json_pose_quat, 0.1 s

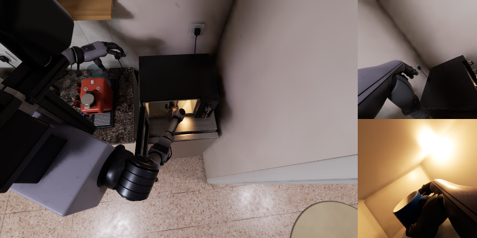R 619 -48 70, 46 86 -21, 88 -41 24, 73, tips 12 5 125, 25 94 126, 5 91 125, -14 86 122, -36 87 109. L 437 138 432, 36 -25 -90, -77 47 -44, 96, tips 15 12 123, 26 -105 124, 5 -106 125, -16 -106 122, -40 -102 103. Base. Camera 56 -313 1070, 36 10 -93, 39 -92 6
{"right": {"position": [0.619, -0.048, 0.070], "rotation": [0.254, -0.615, -0.478, -0.574], "gripper": 0.073, "thumb": [0.012, 0.005, 0.125], "index": [0.025, 0.094, 0.126], "middle": [0.005, 0.091, 0.125], "ring": [-0.014, 0.086, 0.122], "little": [-0.036, 0.087, 0.109]}, "left": {"position": [0.437, 0.138, 0.432], "rotation": [0.101, -0.476, 0.850, -0.202], "gripper": 0.096, "thumb": [0.015, 0.012, 0.123], "index": [0.026, -0.105, 0.124], "middle": [0.005, -0.106, 0.125], "ring": [-0.016, -0.106, 0.122], "little": [-0.040, -0.102, 0.103]}, "base": [0.000, 0.000, 0.000]}

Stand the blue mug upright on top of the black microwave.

{"right": {"position": [0.589, -0.075, 0.073], "rotation": [0.271, -0.601, -0.495, -0.566], "gripper": 0.058, "thumb": [0.018, 0.035, 0.122], "index": [0.024, 0.076, 0.126], "middle": [0.005, 0.079, 0.124], "little": [-0.037, 0.087, 0.109]}, "left": {"position": [0.437, 0.137, 0.432]}}
